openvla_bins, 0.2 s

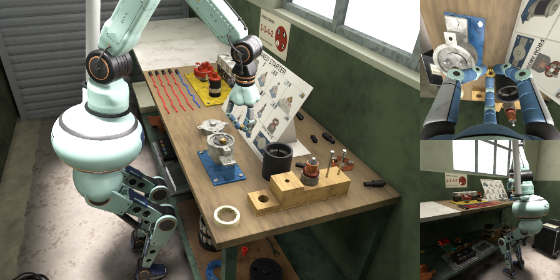R 107 -48 1145, 0 84 54, 100 4 -7, 15, tips 0 -15 146, 14 8 146, -13 7 146. Base. Camera 1509, 0 -84 -55

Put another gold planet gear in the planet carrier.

100 126 115 128 116 121 0 128 128 128 128 128 128 128 128 128 128 128 128
